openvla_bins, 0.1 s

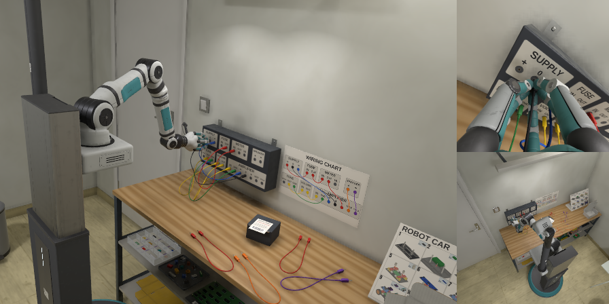R -131 -58 2063, 69 -1 73, 60 58 -55, 12, tips 0 -12 148, 12 -4 148, 9 12 148, -9 12 148, -13 -4 148. Base. Camera 1688, 9 -94 -34

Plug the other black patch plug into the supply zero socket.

128 128 128 128 128 128 0 128 139 123 119 131 120 120 117 120 137 116 121 142 133 121 128 128 128
